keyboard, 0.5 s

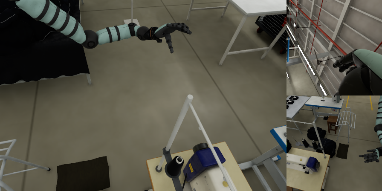R 203 503 725, 48 10 -87, 54 -82 20, 96, tips 15 -12 123, 26 105 124, 5 106 125, -16 106 122, -40 102 103. Base. Camera 1839, 4 79 61, 100 -5 0

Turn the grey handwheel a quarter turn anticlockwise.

> f53
